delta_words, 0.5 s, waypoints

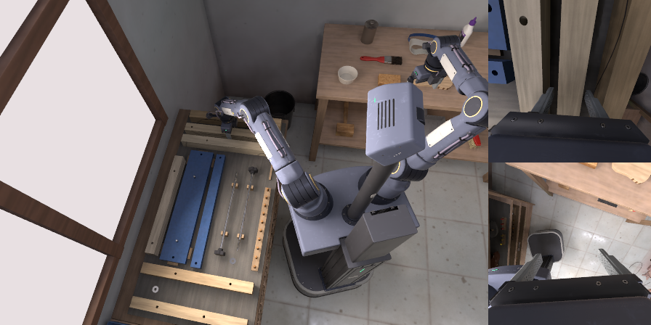R 601 1117 861, 0 100 0, 98 0 20, 110. L -205 1456 916, 1 100 0, 19 0 98, 60. Base. Camera 1517, -8 89 45, 100 9 0

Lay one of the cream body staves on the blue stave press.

R right 0 L down 10 away 1 tipaway 0 close 40 B500500500
